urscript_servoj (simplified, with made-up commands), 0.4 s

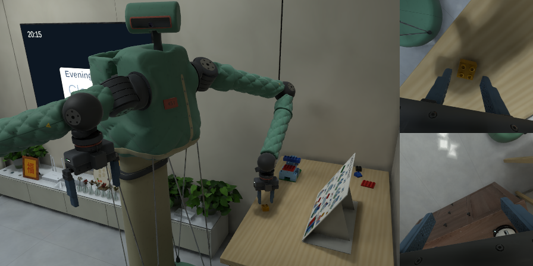R joints -56 76 74 129 95 -108 27, 441 -596 537, 0 0 -100, 0 100 0, 110. L joints 51 67 -101 129 44 -66 30, 409 300 52, 0 0 -100, 70 72 0, 48. Torso joints 850. Base. Camera 1146 -990 970, -62 70 -35, 76 65 -4
right: servoj([-0.9704, 1.3271, 1.2888, 2.2523, 1.6554, -1.8910, 0.4722])
right: rq_move(0)
left: servoj([0.8816, 1.1619, -1.7659, 2.2533, 0.7746, -1.1572, 0.5231])
left: rq_move(143)
set_torso([0.850])
set_base([0.000, 0.000, 0.0000])

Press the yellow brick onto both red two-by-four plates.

left: servoj([0.8655, 1.1490, -1.7704, 2.2272, 0.7605, -1.1409, 0.5148])
set_base([0.000, 0.000, 0.0003])
